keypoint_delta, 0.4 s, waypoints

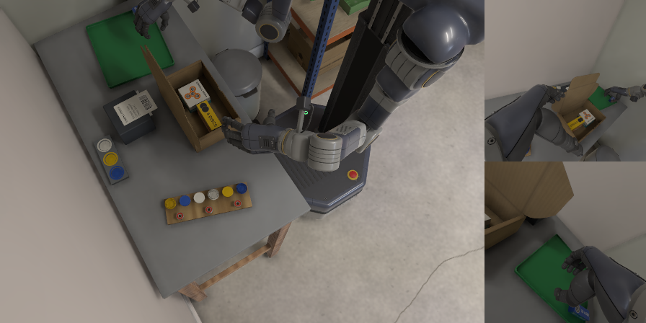R -291 1131 892, -16 99 5, -82 -10 -57, 41, tips 15 18 124, 21 75 125, 4 75 125, -12 76 122, -28 78 109. L 11 930 475, -21 62 75, 97 4 24, 96, tips 15 12 123, 21 -106 124, 4 -106 125, -13 -107 122, -28 -104 102. Base. Camera 2026, -1 93 36, 100 1 0

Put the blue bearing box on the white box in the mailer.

R427528624497500511491499504t500500500i500500500m500500500r500500500l500500500 L499500501
